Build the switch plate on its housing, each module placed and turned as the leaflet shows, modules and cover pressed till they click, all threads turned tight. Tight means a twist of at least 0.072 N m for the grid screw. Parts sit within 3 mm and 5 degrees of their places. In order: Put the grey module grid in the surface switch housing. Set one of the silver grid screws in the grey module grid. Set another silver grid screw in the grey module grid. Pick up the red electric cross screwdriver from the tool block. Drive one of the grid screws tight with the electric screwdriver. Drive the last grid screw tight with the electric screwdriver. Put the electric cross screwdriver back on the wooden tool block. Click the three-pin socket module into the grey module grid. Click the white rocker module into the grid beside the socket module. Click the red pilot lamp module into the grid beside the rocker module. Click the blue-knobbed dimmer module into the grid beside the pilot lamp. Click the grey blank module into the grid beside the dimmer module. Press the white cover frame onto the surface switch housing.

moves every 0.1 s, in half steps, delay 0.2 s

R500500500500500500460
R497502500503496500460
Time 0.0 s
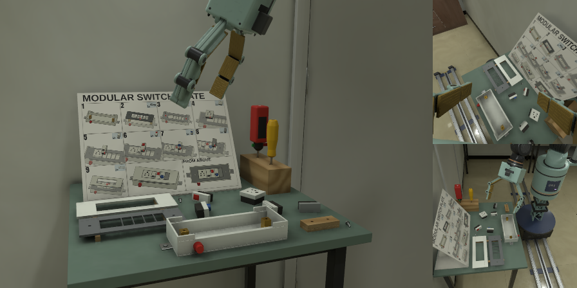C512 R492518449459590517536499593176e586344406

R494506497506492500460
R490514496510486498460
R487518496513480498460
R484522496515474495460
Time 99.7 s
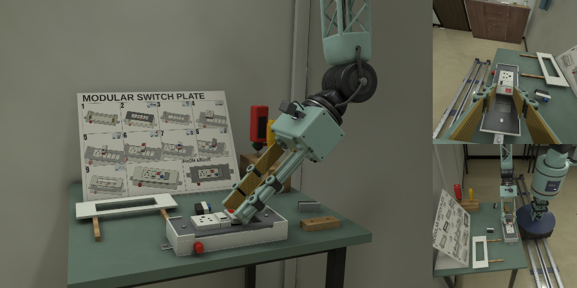C512 R513569436434571476466500594049e566391459

hold
hold
R497506500
R497508500500500500517
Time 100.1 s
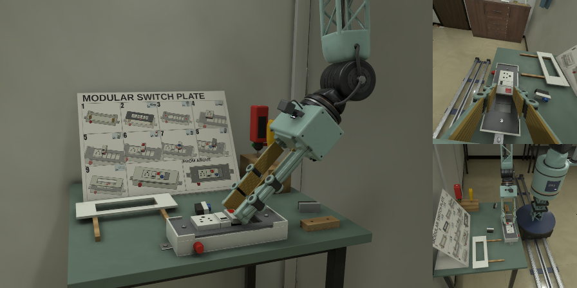C512 R513569436435572476466500594049e566390458

hold
hold
hold
hold
R501500501
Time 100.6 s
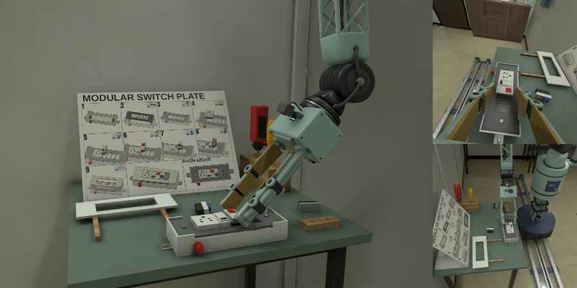C512 R513570436435572476466500594066e565391458

hold
hold
hold
R494490497
R490478496
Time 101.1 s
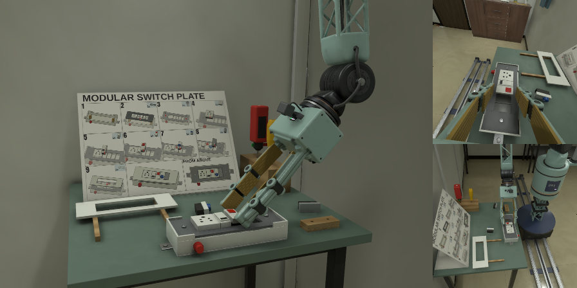C512 R513570436435572476466500594066e565391459

R487472493
R488476495
R493486496
R497494500
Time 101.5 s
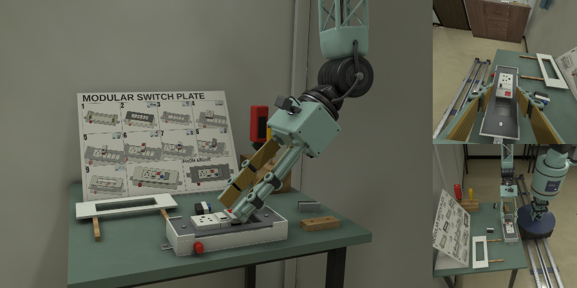C512 R511566435435572476466500594066e566387455

hold
R500500500500500500475
R500500500
hold
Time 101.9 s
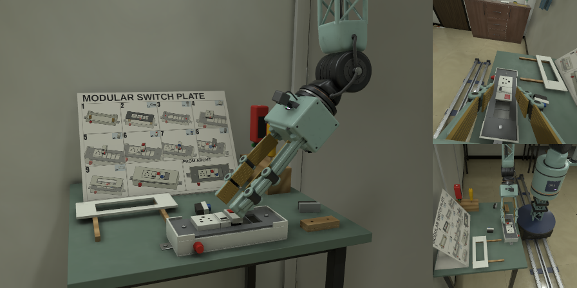C512 R510564435435572476466500594066e567385454

hold
hold
hold
hold
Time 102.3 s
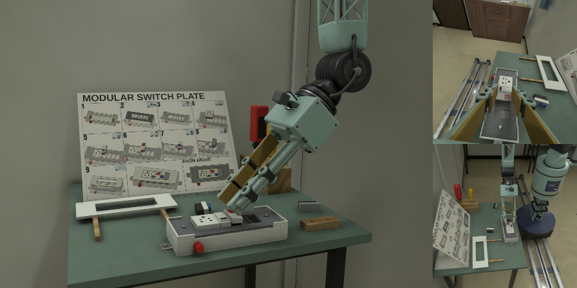C512 R510564435435572477466500594041e567385454

R500506500
R500514500
R500516500
R500514500
R500518500
R500522500
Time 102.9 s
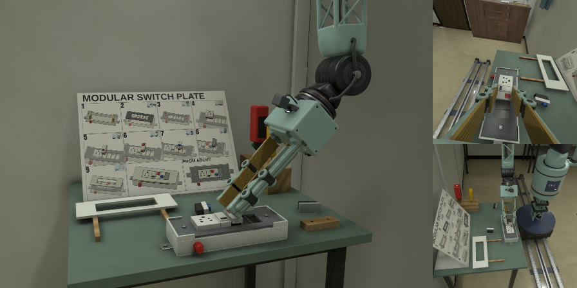C512 R510566435435572476466500594041e566387455

R500518500
hold
R501508501
R501504501
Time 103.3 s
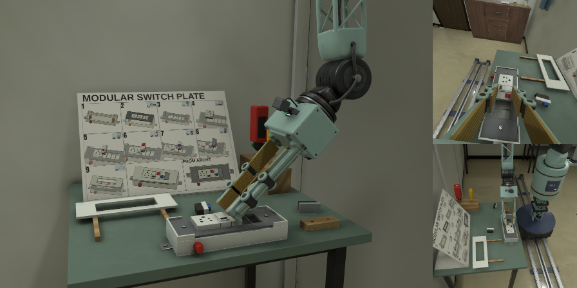C512 R510567435434571476466500594041e565389456

R503502500
hold
hold
R501492501
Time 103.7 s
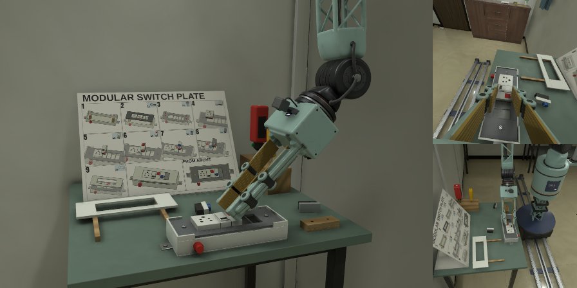C512 R510567435434571476466500594041e565389456

R500480506501502501527
R496468531501506501500
R491468563501510501500
R488480590500510500500
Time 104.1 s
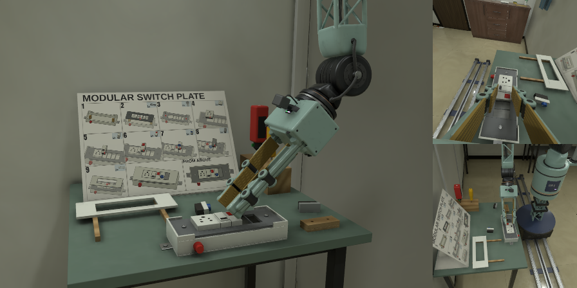C512 R510565435434571477467499594041e566387455

R483500601500512500500
R482520606500514503500
R482530597500514503500
R486536569500510503500
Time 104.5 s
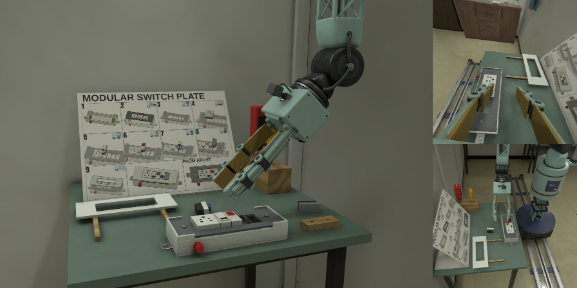C512 R508561452432571482473499596068e573383459

R487534537500508500500
R492524512
R494512500
R499504499
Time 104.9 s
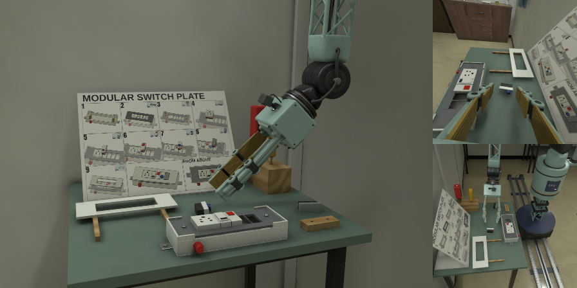C512 R505568467431570485479501598068e574391468

hold
hold
hold
R494514497
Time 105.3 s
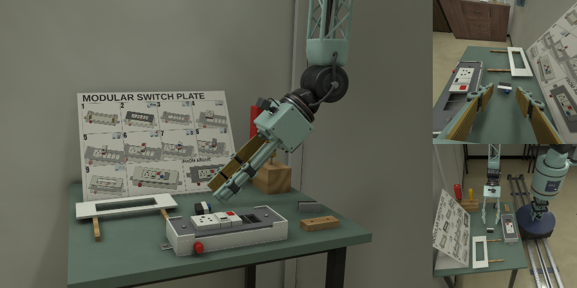C512 R504570467430571486481500598068e573393468

R489528498
R486536498
R487532496
R490526496
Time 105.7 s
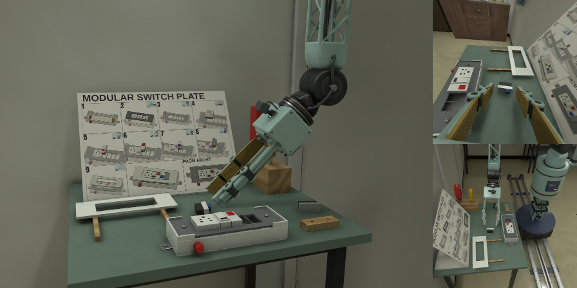C512 R503572467431571486481500598068e571395468

R492518500
R497508500
hold
hold
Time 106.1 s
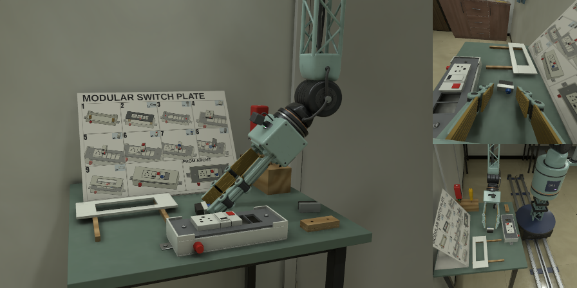C512 R501578466430571486481500598068e568401470

R500500500500500500470
hold
hold
hold
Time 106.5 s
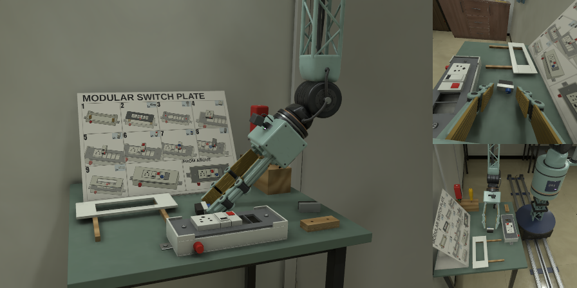C512 R501578466430571486481500598068e567401470

hold
hold
hold
hold
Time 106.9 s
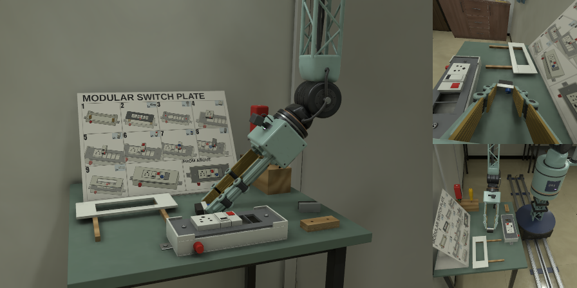C512 R500578466430571486481500598049e567401470

R500492500
R500484500503498500500
R501480499507488498500
R501482499513478498500
R501482499515472495500
R503482497517468494500
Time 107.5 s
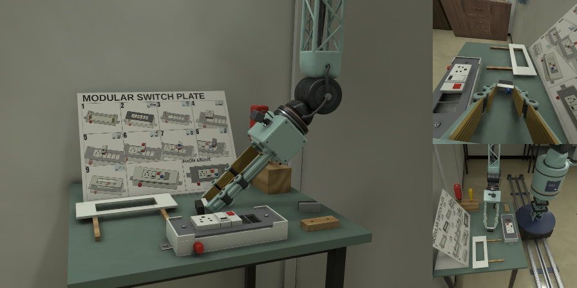C512 R501576466431571486478498597049e568399468

R504484496519468491500
R504484496519468491500
R504484493519468488500
R504486493519468488500
